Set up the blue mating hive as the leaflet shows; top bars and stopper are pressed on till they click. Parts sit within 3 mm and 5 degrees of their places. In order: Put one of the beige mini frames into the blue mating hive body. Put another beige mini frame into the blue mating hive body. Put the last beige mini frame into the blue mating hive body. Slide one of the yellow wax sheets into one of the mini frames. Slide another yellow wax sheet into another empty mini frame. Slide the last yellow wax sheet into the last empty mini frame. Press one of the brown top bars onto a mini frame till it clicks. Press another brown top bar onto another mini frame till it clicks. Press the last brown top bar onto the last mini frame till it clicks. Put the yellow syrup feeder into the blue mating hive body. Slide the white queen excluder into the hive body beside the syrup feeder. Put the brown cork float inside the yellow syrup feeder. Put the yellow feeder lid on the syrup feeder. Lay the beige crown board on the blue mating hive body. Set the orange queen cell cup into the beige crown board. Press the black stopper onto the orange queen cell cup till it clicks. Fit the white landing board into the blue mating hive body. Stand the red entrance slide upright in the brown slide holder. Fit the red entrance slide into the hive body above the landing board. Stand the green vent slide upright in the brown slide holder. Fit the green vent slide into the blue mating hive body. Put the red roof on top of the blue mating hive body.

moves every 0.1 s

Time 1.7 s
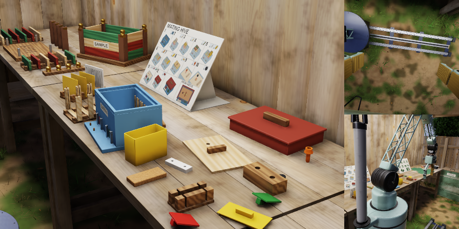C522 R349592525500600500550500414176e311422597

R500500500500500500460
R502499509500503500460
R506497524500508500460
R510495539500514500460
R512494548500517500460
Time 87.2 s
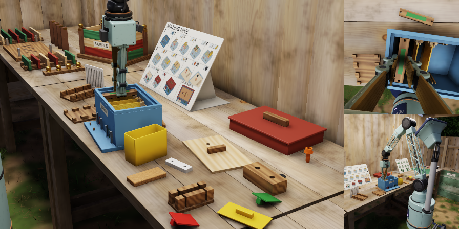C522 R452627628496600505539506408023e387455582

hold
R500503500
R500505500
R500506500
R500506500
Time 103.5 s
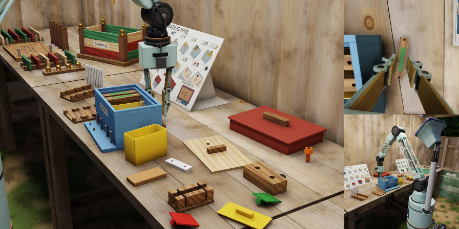C522 R485650635500600500597500525029e419474598

R500506500
R500506500
R500507500
R500506500
R500505500
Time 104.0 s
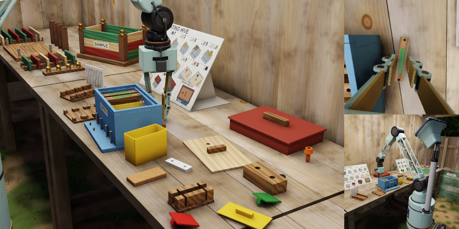C522 R485653635500600500597500525029e421476599

R500503500
hold
hold
R500500500500500500484
hold
hold
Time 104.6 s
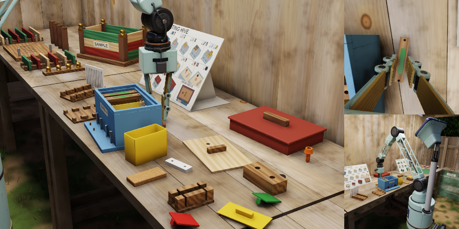C522 R485654635500600500597500525023e422476600

hold
hold
hold
R500485500
R500469500
R499454500
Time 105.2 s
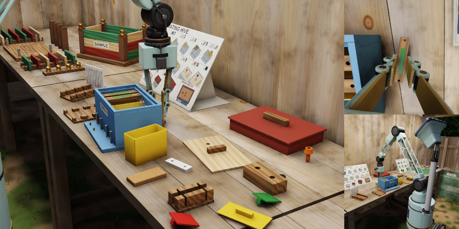C522 R485650635500600500597500525023e418473598

R500450501
R499445499500502501500
R498447498500504501500
R495457494499510501500
R491469491499515501500
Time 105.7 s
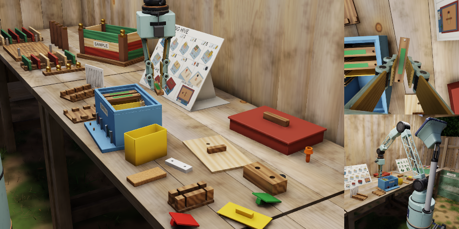C522 R484624634501600501598499521023e403463589

R488480489500518501500
R487487488500519501500
R488493488499519501500
R489496489499519501500
R489498489499519501500
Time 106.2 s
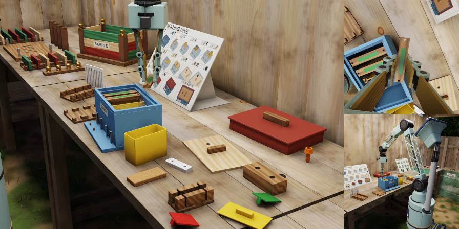C522 R478615628500600500599500485023e395458583

R488499488500519501500
R488500488500518500500
R488501489500518500500
R488501489499519500500
R488501489499519501500
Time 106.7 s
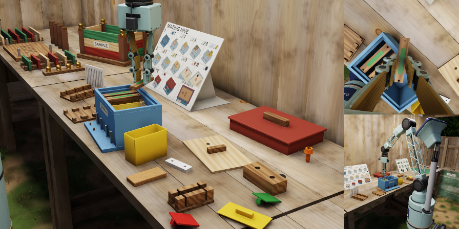C522 R471615622501600501588500452023e390456580

R488501489500518501500
R488501489500518501500
R488501488499519501500
R488500489499519500500
R488501489499518500500
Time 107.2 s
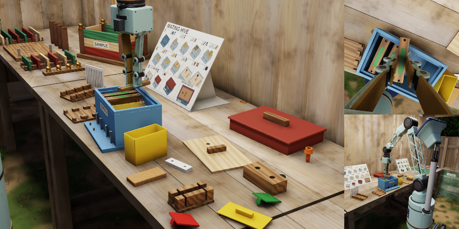C522 R466616617500600500569500427023e385454576

R488501489500518500500
R489502489500518501500
R490503490500516501500
R493509493499511501500
R495513496499507501500
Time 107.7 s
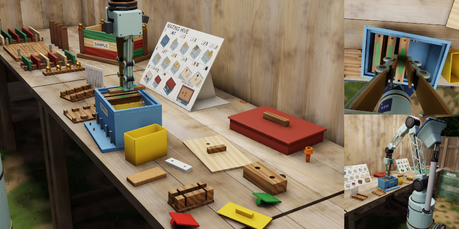C522 R460618611500600500542500409023e382452574

R499510499
hold
R500500500
hold
hold
R500502500
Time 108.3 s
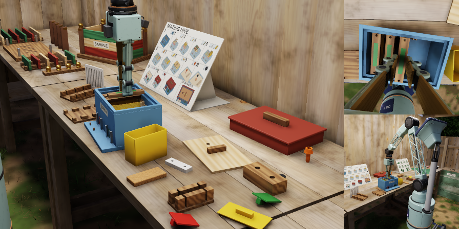C522 R459620611499600500539500408023e384453575

R500504500
R500505500501500499500
R499505500
R499505499
R500505500
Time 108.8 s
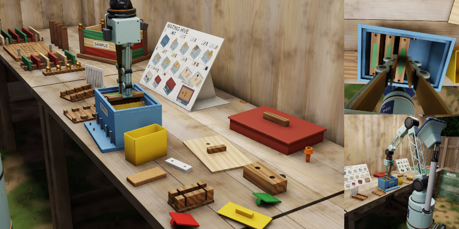C522 R459623610500600501539501408023e385453575

R501505500
R500505500
R500505500
R500505500
R500506500
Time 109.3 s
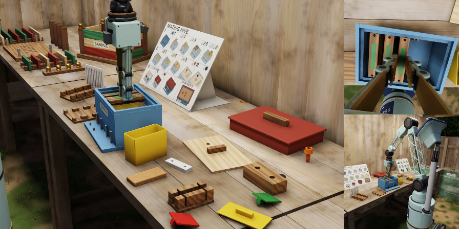C522 R459626611500600501539501408023e387454576

R500505500
R500503500
hold
hold
hold
R500502500
